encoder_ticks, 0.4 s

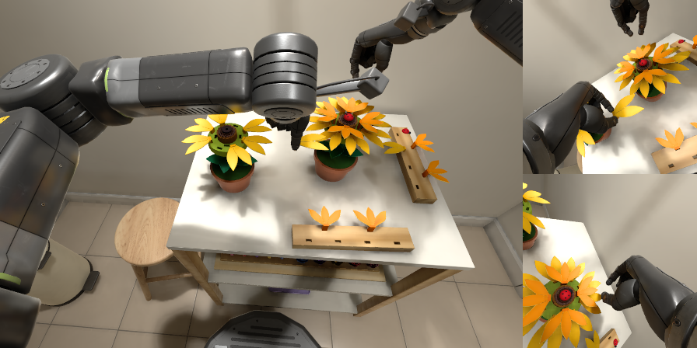R joints 97 38 -79 73 92 -66 -5, 622 -179 1049, 0 0 -100, 77 64 0, 7, tips 15 31 124, 16 62 126, 7 44 74, -10 40 66, -21 39 59. L joints 93 17 -79 112 56 -98 94, 445 -31 1020, 1 -11 -99, -100 -5 -1, 2, tips 15 -35 125, 16 -60 125, 7 -44 72, -10 -41 64, -21 -39 58. Torso joints 275. Base. Head 5 49. Camera 97 5 1357, 61 5 -79, 8 -100 -1
3151,2480,1146,2874,3097,1295,1986,7,15,31,124,16,62,126,7,44,74,-10,40,66,-21,39,59,3109,2241,1148,3327,2682,932,3123,2,15,-35,125,16,-60,125,7,-44,72,-10,-41,64,-21,-39,58,275,0,0,2048,2101,2609

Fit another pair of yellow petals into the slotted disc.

3149,2480,1145,2875,3097,1297,1986,7,15,31,124,15,62,126,7,44,74,-10,40,65,-21,40,59,3184,2262,1106,3287,2737,872,3268,0,15,-37,124,16,-58,125,6,-44,72,-10,-41,64,-21,-39,59,276,0,0,2048,2101,2609
